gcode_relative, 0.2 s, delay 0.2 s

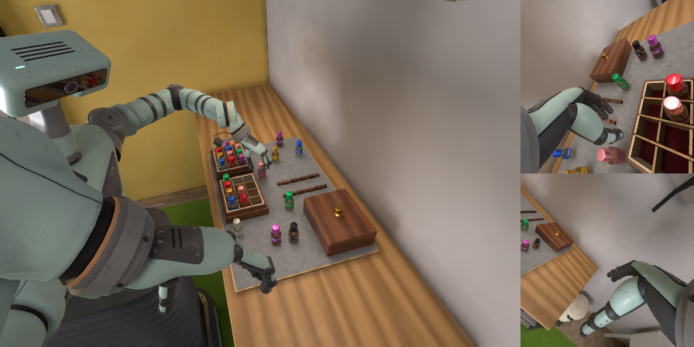R 336 -407 419, 0 0 -100, 100 0 0, 81, tips 13 -10 103, 18 89 104, 3 90 105. L 508 149 113, -1 0 -100, -81 58 1, 30, tips 13 -18 105, 18 -61 106, 3 -60 106. Base. Camera 361 -557 685, 16 75 -64, 96 -27 -7

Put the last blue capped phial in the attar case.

T2 G91 G1 X37.6 Y25.4 Z0.6 A0.1 B0.0 C1.3 S29.8
